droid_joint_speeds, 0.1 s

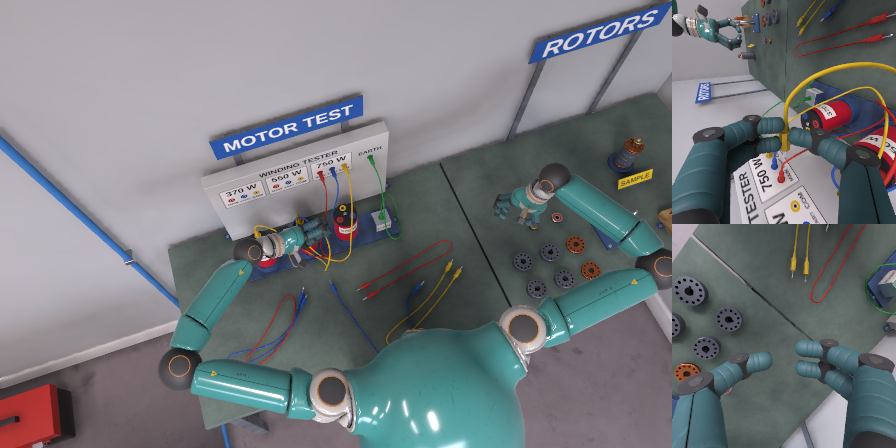R joints 120 116 -86 119 116 -82 -18, 398 -383 192, 8 20 -98, 69 70 20, 22, tips 0 -20 130, 12 19 130, -12 19 131. L joints 116 95 -84 117 -30 37 118, 489 118 269, 20 -85 -49, 1 50 -87, 4, tips 0 12 130, 12 -7 130, -12 -9 132. Torso joints 393. Base. Camera -96 203 1548, 42 -8 -90, -30 -95 -5

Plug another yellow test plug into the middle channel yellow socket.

[0.00, -0.01, 0.00, -0.01, 0.00, 0.00, 0.00, 0.82, 0.000, 0.000, 0.000, 0.000, 0.000, 0.000, 0.000, 0.000, 0.000, -0.05, -0.14, 0.03, -0.27, 0.06, 0.11, -0.11, 1.00, 0.000, 0.000, 0.000, 0.000, 0.000, 0.000, 0.000, 0.000, 0.000, 0.000, 0.003, 0.000, 0.00]
